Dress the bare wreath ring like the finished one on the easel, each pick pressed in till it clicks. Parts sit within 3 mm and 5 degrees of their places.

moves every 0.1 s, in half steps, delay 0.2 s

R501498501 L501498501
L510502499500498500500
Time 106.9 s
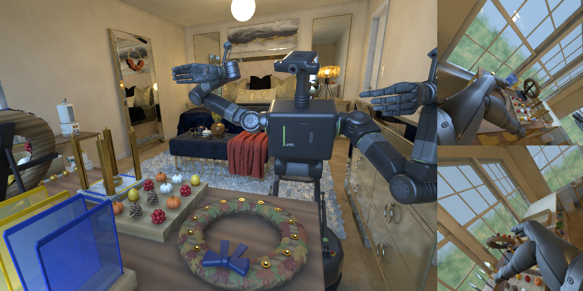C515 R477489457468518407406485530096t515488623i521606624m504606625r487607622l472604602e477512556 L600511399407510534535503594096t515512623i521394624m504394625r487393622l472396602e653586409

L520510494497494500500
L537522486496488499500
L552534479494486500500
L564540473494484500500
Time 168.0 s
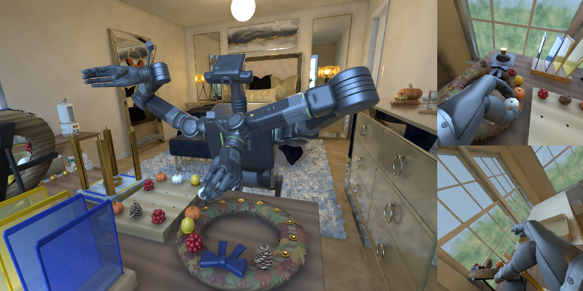C515 R405489441466518408406485531096t515488623i521606624m504606625r487607622l472604602e408512539 L490567384438576484476500597024t516474624i523436625m506433625r490457556l478459551e583508390

L502498499t501483495i499508497m500508497r500500501
L500502496t502475491i499512496m500512495
L499506494t502474491i499512496m500513495
L501510497t502474491i498513496m500514495
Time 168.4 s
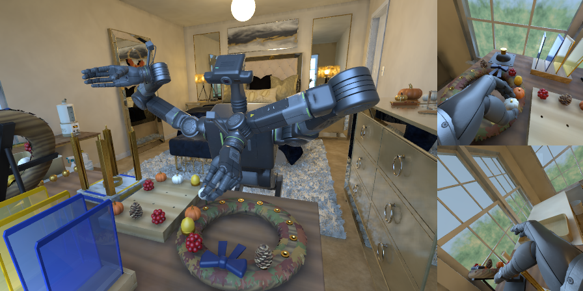C515 R405489441466518408406485531096t515488623i521606624m504606625r487607622l472604602e408512539 L490567383438577484476500597023t515473624i523437625m506433625r490457556l478459551e583508390

L502510499r500500499
L503510501m499514495
L503510501i498512496
L504510503
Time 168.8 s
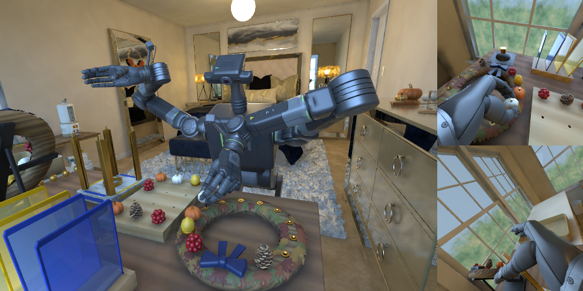C515 R405489441466519408406485531096t515488623i521606624m504606625r487607622l472604602e408512539 L489569383437576484476500597019t516471624i523438625m506435625r490457556l478459551e583509390

L504512503
L504512503
L504512503
L503512501e495520491
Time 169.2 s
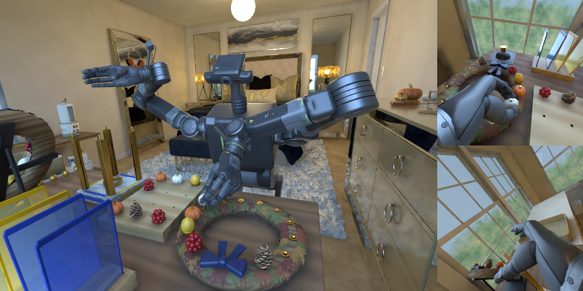C515 R405489441466519408406485531096t515488623i521606624m504606625r487607622l472604602e408512539 L489572383437576484476500597018t516470623i523439625m506435625r490457556l478459551e582511389

L503512501t500477492e495520491
L503510501e501524488
L503512501
L503516501
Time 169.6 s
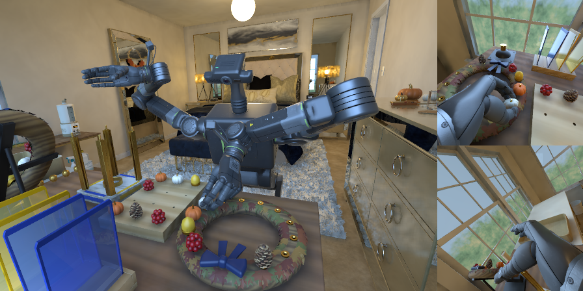C515 R405489441466518408406485531096t515488623i521606624m504606625r487607622l472604602e408512539 L489574383437576484476500597018t516470623i523439625m506435625r490457556l478459551e582513387

L503520501
L503524501e495522489
L503498501502500499500t501476491m500511496e501496502
Le500490504
